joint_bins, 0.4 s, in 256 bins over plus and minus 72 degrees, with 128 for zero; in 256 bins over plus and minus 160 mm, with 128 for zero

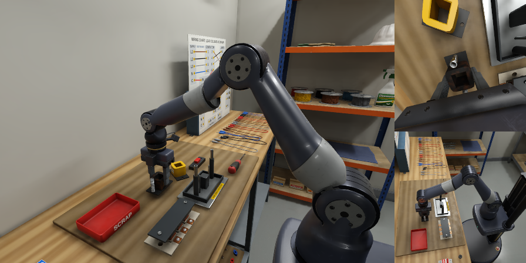R joints 5 46 70 0 64 -93, 591 -46 60, 0 0 -100, -100 4 0, 52. Torso joints 480. Base. Camera 194 477 489, 39 -85 -36, -91 -42 -1

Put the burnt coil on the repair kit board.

128 130 129 128 125 127 97 128 128 128 128
